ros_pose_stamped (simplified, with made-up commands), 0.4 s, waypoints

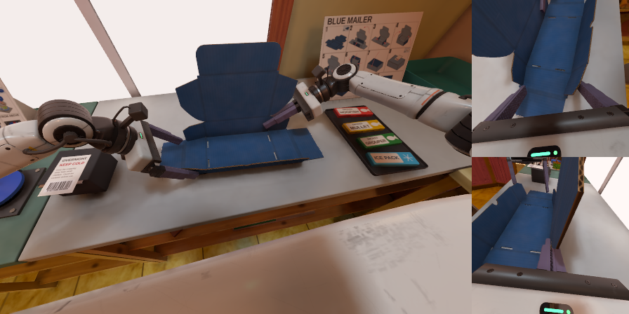R 534 -227 42, 7 82 -57, 100 -9 0, 2. L 452 67 41, 22 -53 -82, -96 -27 -9, 128. Base. Head -14 54. Camera 141 -17 429, 57 -14 -81, -23 -97 0
right_pose: {position: {x: 0.5336, y: -0.2266, z: 0.0419}, orientation: {x: -0.655, y: -0.599, z: -0.340, w: 0.312}}
right_gripper: {position: 0.0021}
left_pose: {position: {x: 0.4520, y: 0.0672, z: 0.0413}, orientation: {x: 0.753, y: -0.586, z: 0.263, w: 0.147}}
left_gripper: {position: 0.1280}
base: {forward: 0.0000, left: 0.0000, turn_left: 0.000}
head: {pan: -0.237, tilt: 0.941}

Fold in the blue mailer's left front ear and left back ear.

right_pose: {position: {x: 0.5328, y: -0.2276, z: 0.0395}, orientation: {x: -0.651, y: -0.601, z: -0.341, w: 0.314}}
right_gripper: {position: 0.0000}
left_pose: {position: {x: 0.5055, y: 0.0683, z: 0.0403}, orientation: {x: 0.756, y: -0.581, z: 0.265, w: 0.144}}
left_gripper: {position: 0.1279}
base: {forward: 0.0000, left: 0.0000, turn_left: 0.001}
head: {pan: -0.239, tilt: 0.941}
